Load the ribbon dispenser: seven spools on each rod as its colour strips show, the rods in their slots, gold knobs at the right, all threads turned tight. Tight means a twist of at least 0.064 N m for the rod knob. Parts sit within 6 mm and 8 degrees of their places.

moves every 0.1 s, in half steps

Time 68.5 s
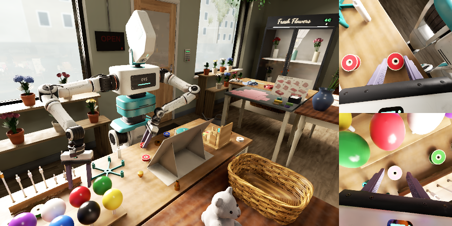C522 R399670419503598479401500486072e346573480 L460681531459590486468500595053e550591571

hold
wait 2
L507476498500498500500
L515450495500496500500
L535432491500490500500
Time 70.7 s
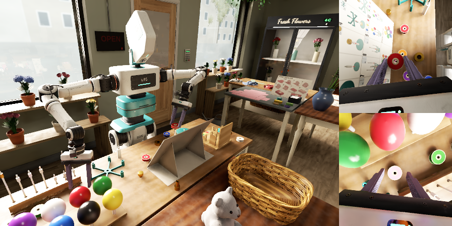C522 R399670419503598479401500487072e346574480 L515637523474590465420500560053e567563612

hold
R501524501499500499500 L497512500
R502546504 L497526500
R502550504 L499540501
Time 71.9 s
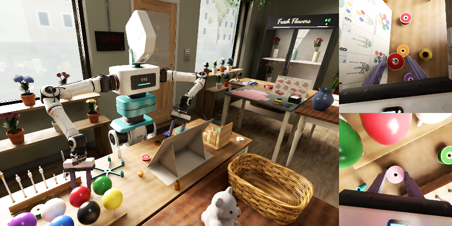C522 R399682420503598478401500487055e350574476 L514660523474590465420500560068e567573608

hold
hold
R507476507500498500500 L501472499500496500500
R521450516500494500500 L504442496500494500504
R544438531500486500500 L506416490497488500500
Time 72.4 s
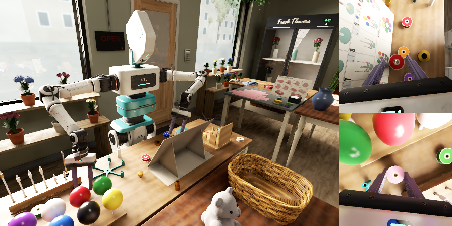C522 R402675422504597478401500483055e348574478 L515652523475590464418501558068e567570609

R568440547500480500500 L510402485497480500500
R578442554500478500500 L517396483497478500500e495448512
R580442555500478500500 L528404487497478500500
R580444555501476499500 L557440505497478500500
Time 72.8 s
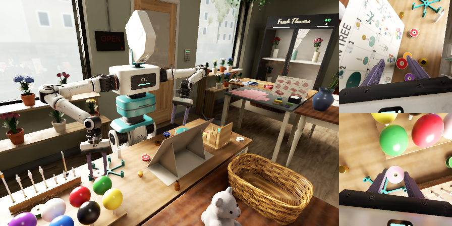C522 R419662434508597478406500467055e348573478 L520631520482589458410502543072e566560613

R581444556503476500500 L588478528497478500500
R580444558501478501500 L603496538496478499500
R580442558500478500500e541480472 L603500541496476499500
R580444555501476499500e548476470 L602502542497476500500
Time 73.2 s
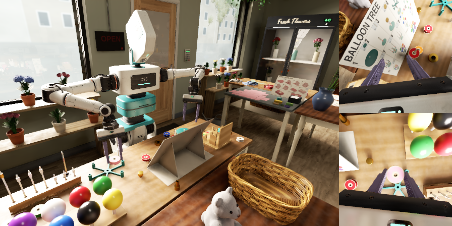C522 R437649447511597480413500451055e355570472 L542629528490587453404503526072e565563631

R580444555501476499500e558474468 L603502541497478500500
R580446558500478500500e561476468 L603502541497478500500
R579446562500478500500e566470471 L603500541496478499500
R577450564501480501500e571470472 L602500542496478499500
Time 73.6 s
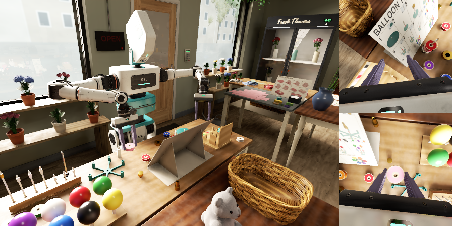C522 R454637459514597482423500437055e368564465 L565630537498586449401503510072e561566645

R576454565503480500500e578464479 L602500542497476500500
R576460571501480499500e580466483 L603500541499476499500
R576468574501480499500e587472487 L603500541499476499500
R574486579500478500500e590478489 L603500541496478499500
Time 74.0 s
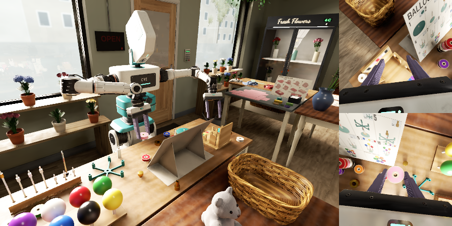C522 R471629475516598485433500426055e387557461 L587629546507585448400503492072e558568652

R574504582500478500500e596486494 L604502542496478499500
R574514585501476499500e601496501 L603502544497476500500
R576516583501476499500e602496508 L603500541499476499500
R574516582501478499500 L603500541497476497500
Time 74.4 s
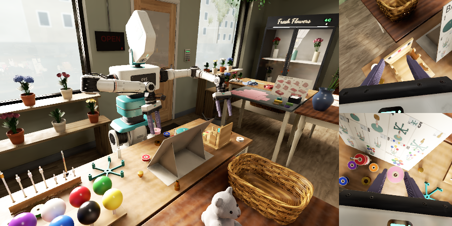C522 R488632494518598488447499415055e410554461 L610630555516584447403503475072e558569653

R574516582501478499500 L603502541496476499500
R575516581501476499500 L601506540496476499500
R575516581501476499500 L598518534497476497500
R575514581501476499500 L580550518497476497500
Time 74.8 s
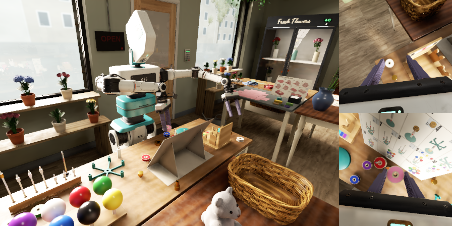C522 R504636511520598492463500407055e432556467 L632633563526582448409502458072e560570650

R571514579500478497500e583508548 L560580502496474499500e516508464
R558512565500482497500e565506542 L544596493497474500500
R541508544501488499500e543508530 L538598488497476497500
R521504521501494499500e521504516 L533602487497478497500
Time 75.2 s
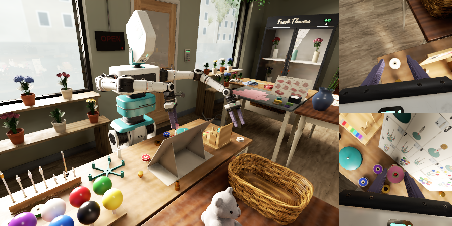C522 R516638524521598495474500403055e447558476 L642654562535581452418501442072e563573640

L530598487496478499500
L522580490497482500500
R500500500 L512558492499490499500
L507530495
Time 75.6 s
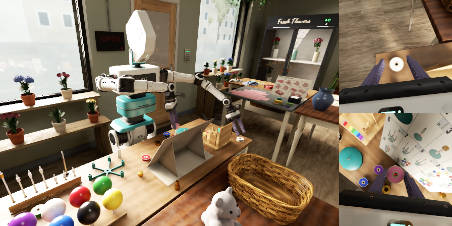C522 R516638524522597495474500403055e448558477 L646669560540580454425500434072e565581631

L501510499500498500500
hold
L499500499
hold
hold
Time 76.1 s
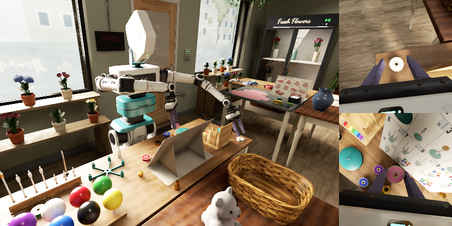C522 R516638524522597494474500403055e448558477 L646669560540580455425500434072e565581630

R499510499 L501522499
R497522497 L503544497
R498532496 L500552497
R500540497 L500544500501500499475
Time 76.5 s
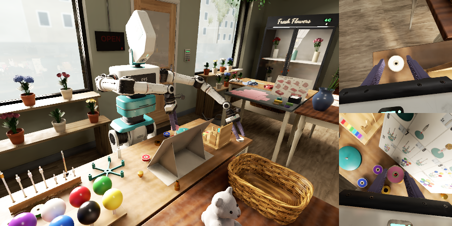C522 R516642524521598495474500403055e448560477 L647677559540580455425500434072e565587626

R500552500 L500528503
R500560500 L500512500
R500552500
R500538500500498500513
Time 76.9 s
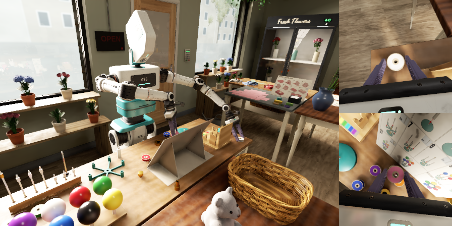C522 R516654524521598495474500403055e449567477 L647681559540580455425500434055e565589625

R500520500
hold
L500500500500500500493
L500500500500500500504
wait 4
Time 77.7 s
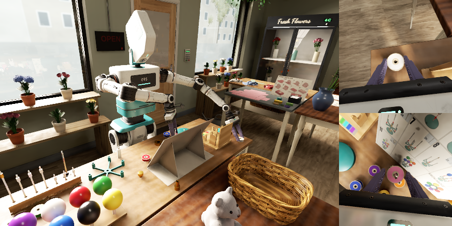C522 R516656524521598495475500403068e450568477 L647681559540580455425500434054e565589625

R485480502500504500500 L496472502500502500500
R465460506501506501500 L490442505500506500500
R436462499502512504500 L477416514499514501500e498442557
R414476485503518505480 L461406519499522501500e490446574
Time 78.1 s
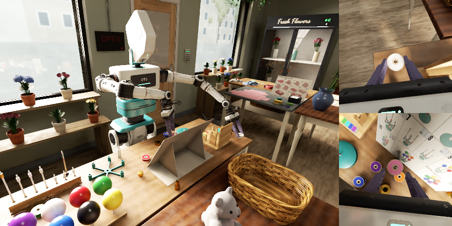C522 R508650524520598494470501405068e446564474 L644670561538580453422500438054e565581632

R417496455505518507500 L456400522500526500500e483458579
R431512427505518507500 L455400524500528500500e477466574
R437522414503518508500 L455400524499528501500
R438524413503516508500 L453402523499528501500
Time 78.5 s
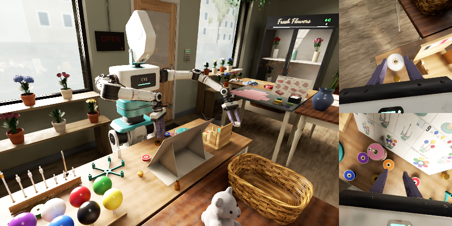C522 R492652511515599495457502410048e429564465 L635648566529579446411501454054e560573649

R438522413502516507500 L446410516500528503500
R438522413502518507500 L432424504500530503500
R438522413503518505500e417502485 L415454484500530500500
R440522411503518505500 L400486465500528500500
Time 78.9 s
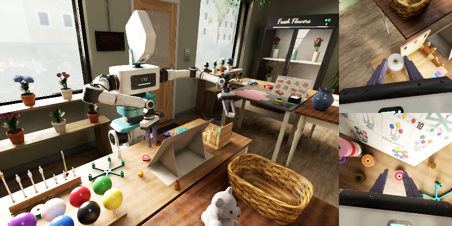C522 R478656492510599496446502416048e409565459 L620633567516580442404500474054e555572658

R440520411502518507500 L394500456499528501500
R438520413502516507500 L393502455499528501500
R438520413502516507500 L391502457500528503500
R445522414502518507500 L393502458501528501500
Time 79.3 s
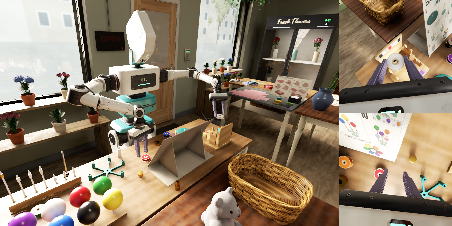C522 R465661472505600498435502424048e392568459 L596633558504580440400500494054e553572661

R475528416502518507500 L393502458500528500500
R507532420503518505500 L394502457499528501500
R525532442503514505500 L396502458500528503500
R529526464500510503500e545508497 L393502458500528503500
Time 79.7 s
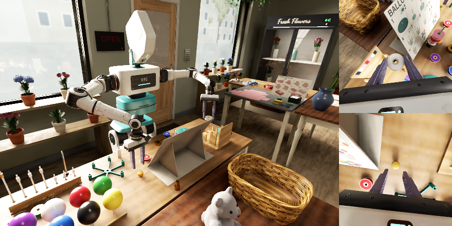C522 R463668456500600501426501433048e394571459 L573633548491580440401500515054e554572659

R519514485 L393502458499526501500e517492475
R507502495 L394502459499526501500
L394500459500528500500
L396502458500528500500
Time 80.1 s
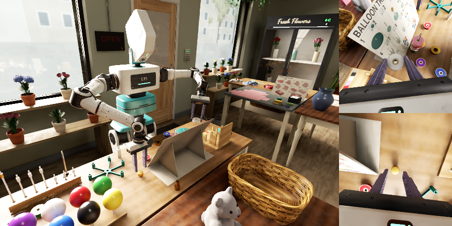C522 R466669454500600500425500434048e397571459 L552633540481580443405500532054e558571652

L397504456499526501500
L397506454499526501500
L398508452500524500500e525482418
L405510453500522500500e523478411
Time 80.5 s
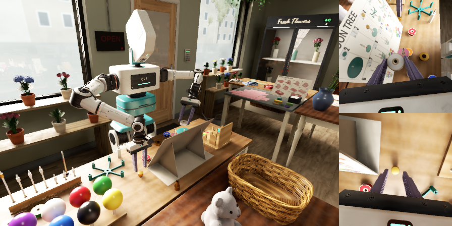C522 R466669454500600500425500434048e397571459 L526635529468580449415500552054e564571636

L425508460500518500500
L446506473499514501500
L472504486
hold
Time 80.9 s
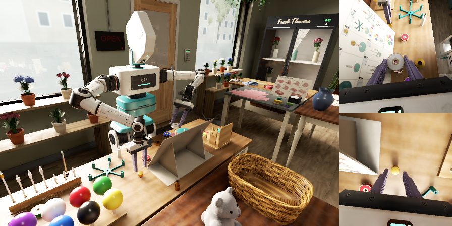C522 R466669454500600500425500434048e397571459 L514637523463579452420500561054e567570624

L500500500
hold
L500502500
L500514500
L500528500
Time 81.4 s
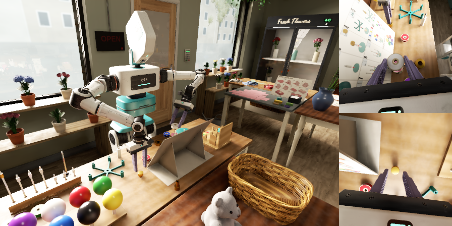C522 R466669454500600500425500434048e397571459 L514638523463579452420500561054e567570624

L500540500
L500548500
L500550500
L500544500500500500514
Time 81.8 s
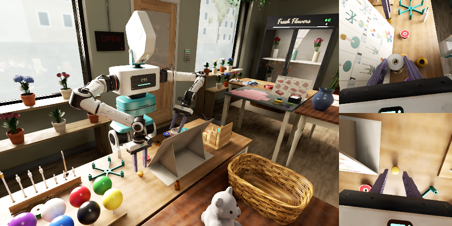C522 R466669454500600500425500434048e397571459 L514648523463579452420500561054e567575623

L500526500
hold
hold
hold
hold
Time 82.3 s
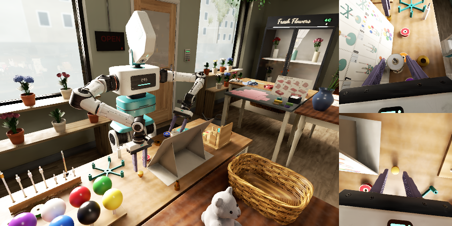C522 R466669454500600500425500434048e397571459 L514651523463579452421500561068e567576622

L512480508501498499500
L525462520504496498500e497474524
L549464538508494497500
L567480557511490494504
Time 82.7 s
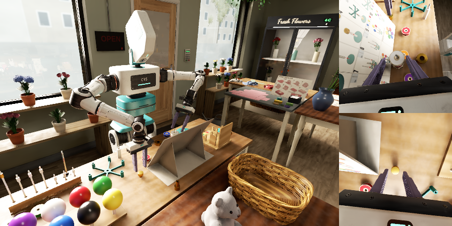C522 R466669454500600500425500434048e397571459 L520645527465581453419499558068e566572628

L573500571511488494500
L569518575512488495500
L564530578512490495500
L563534580514490494500
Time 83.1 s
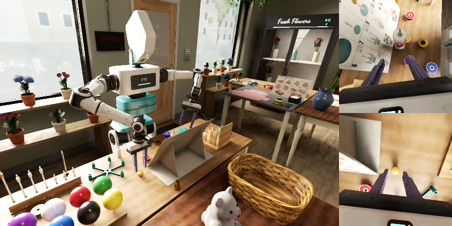C522 R466669454500600500425500434048e397571459 L535648543473586457414498551072e562572645

L561534581514488494500
L557532583512488495500
L556532585512488495500
L555534586514488494500
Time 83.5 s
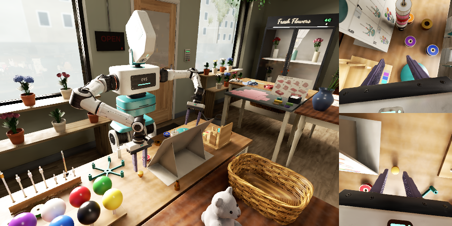C522 R466669454500600500425500434048e397571459 L548655562480591463410497543072e555573658

L552534586512488492500
L552532586512488492500
L555532586514488494500
L553532585514488494500
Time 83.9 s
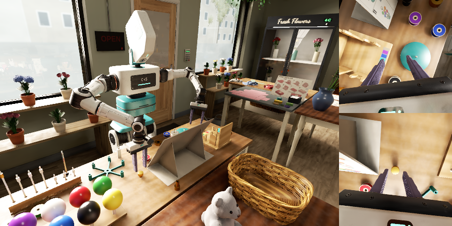C522 R466669454500600500425500434048e397571459 L560662581488595471406499534072e547573668

Re501500499 L550532585514488494500e472504529
Re501500499 L549532581512490495500e475506526
L539528562510492495500
L525522541505494497500
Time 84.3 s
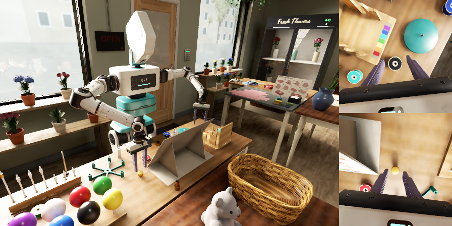C522 R466669454500600500425500434048e397571459 L570669597493597478404500527072e542573673

L511514521
hold
L500500500501500499500
hold
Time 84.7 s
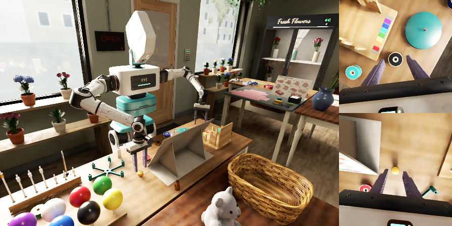C522 R466669454500600500425500434048e397571459 L572671600495598479403500525072e542573674

hold
L501522499
L503546497
L503550497
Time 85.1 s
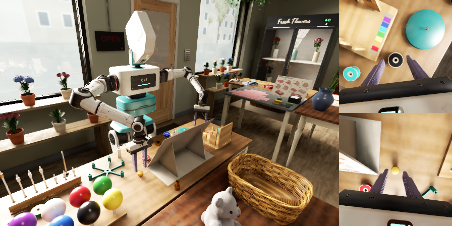C522 R466669454500600500425500434048e397571459 L572675600495598479403500525072e544574672

L500542500500500500475
L499526501
L500512500
hold
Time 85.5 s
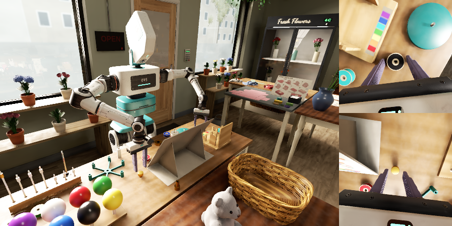C522 R466669454500600500425500434048e397571459 L572682599495598479403500526062e546574669

hold
L500500500
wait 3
L497476492500498500500
L492454479500496500500
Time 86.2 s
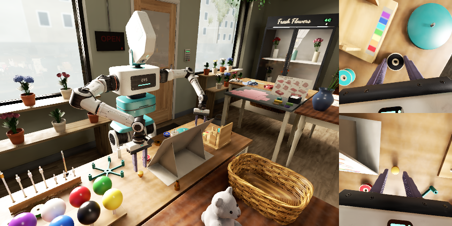C522 R466669454500600500425500434048e397571459 L572680599495598479403500525054e546574669

L482446454500492500500
L472448427499488501500
L467452414499484501500
L467454414500484500500
